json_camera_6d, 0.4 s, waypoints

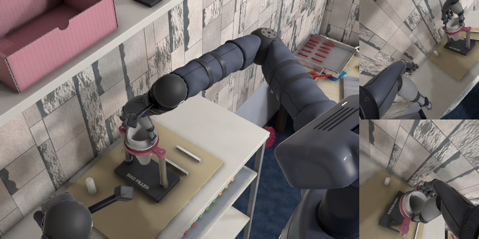R -102 34 1106, 3 69 72, -76 -45 47, 65, tips 15 7 125, 21 87 126, 4 87 125, -13 82 122, -28 84 109. L -204 220 847, 3 68 73, 54 60 -58, 96, tips 15 12 123, 21 -106 124, 4 -106 125, -13 -107 122, -28 -104 102. Camera 1032, -3 -68 -73
{"right": {"position": [-0.102, 0.034, 1.106], "rotation": [-0.654, 0.562, -0.507, -0.756, -0.455, 0.471], "gripper": 0.065, "thumb": [0.015, 0.007, 0.125], "index": [0.021, 0.087, 0.126], "middle": [0.004, 0.087, 0.125], "ring": [-0.013, 0.082, 0.122], "little": [-0.028, 0.084, 0.109]}, "left": {"position": [-0.204, 0.220, 0.847], "rotation": [0.838, -0.415, 0.353, 0.544, 0.602, -0.584], "gripper": 0.096, "thumb": [0.015, 0.012, 0.123], "index": [0.021, -0.106, 0.124], "middle": [0.004, -0.106, 0.125], "ring": [-0.013, -0.107, 0.122], "little": [-0.028, -0.104, 0.102]}}

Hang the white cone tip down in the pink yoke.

{"right": {"position": [-0.102, 0.039, 1.114], "rotation": [-0.655, 0.561, -0.507, -0.755, -0.455, 0.472], "gripper": 0.064, "thumb": [0.015, 0.006, 0.125], "index": [0.021, 0.088, 0.126], "middle": [0.004, 0.088, 0.125], "ring": [-0.013, 0.083, 0.122], "little": [-0.028, 0.085, 0.109]}, "left": {"position": [-0.204, 0.220, 0.847], "rotation": [0.839, -0.415, 0.354, 0.544, 0.602, -0.584], "gripper": 0.096, "thumb": [0.015, 0.012, 0.123], "index": [0.021, -0.106, 0.124], "middle": [0.004, -0.106, 0.125], "ring": [-0.013, -0.107, 0.122], "little": [-0.028, -0.104, 0.102]}}
